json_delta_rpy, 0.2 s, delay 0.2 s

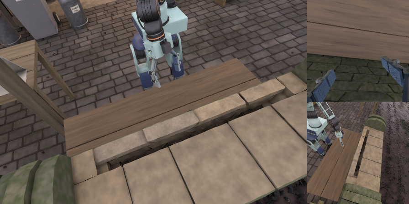R 443 -108 334, 27 10 -96, -40 91 -1, 116. Base. Camera 950 -309 919, -57 13 -81, 35 93 -10

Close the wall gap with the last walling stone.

{"arm": {"position": {"x": -1.5, "y": 0.8, "z": -0.6}, "rotation": {"roll": 0.0, "pitch": -0.1, "yaw": -0.4}, "grip": 1.00}}
